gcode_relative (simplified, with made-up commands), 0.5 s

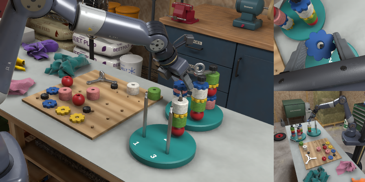R 678 -84 234, 59 11 -80, 19 -98 0, 53. Base. Camera 49 -909 719, 43 78 -45, 88 -47 4

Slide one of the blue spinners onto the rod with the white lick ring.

G91 G1 X-1.0 Y1.1 Z-11.3 A0.0 B0.0 C0.0 S43.2
